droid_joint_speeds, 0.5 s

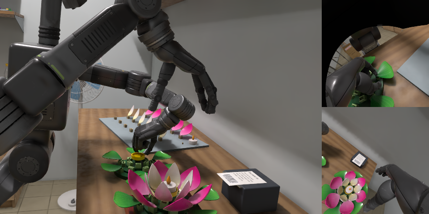R joints 130 99 -83 118 -87 95 -162, 329 -462 302, 0 0 -100, 100 0 0, 96, tips 15 -12 123, 21 106 124, 4 106 125, -13 107 122, -28 104 102. L joints 85 -7 -94 66 118 -109 -104, 338 -54 47, -6 23 -97, 99 -11 -8, 11, tips 15 -29 125, 15 -65 125, 6 -43 74, -10 -41 66, -21 -39 59. Torso joints 245. Base. Camera 129 -1041 425, 26 94 -21, 97 -25 6

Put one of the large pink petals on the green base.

[0.00, 0.00, 0.00, 0.00, 0.00, 0.00, 0.00, 0.00, 0.000, 0.000, 0.000, 0.000, 0.000, 0.000, 0.000, 0.000, 0.000, 0.000, 0.000, 0.000, 0.000, 0.000, 0.000, 0.28, 0.02, 0.05, 0.09, 0.29, -0.07, 0.11, 0.89, 0.000, 0.000, 0.000, 0.000, 0.000, 0.000, 0.000, 0.000, 0.000, 0.000, 0.000, 0.000, 0.000, 0.000, 0.000, 0.000, 0.000, 0.000, 0.000]
